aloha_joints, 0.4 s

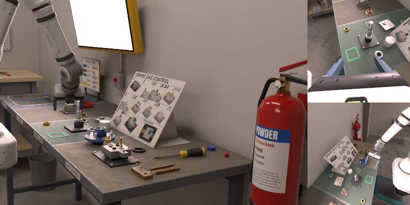R joints 2 15 140 73 42 38, 426 133 142, 16 64 -75, 97 -24 0, 94. Torso joints 543. Camera -104 -1396 465, 52 83 -18, 85 -52 3
[0.028, 0.262, 2.442, 1.277, 0.734, 0.665, 0.86, 0.543]

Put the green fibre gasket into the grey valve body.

[-0.171, 0.416, 2.400, 1.379, 0.720, 0.497, 0.86, 0.543]
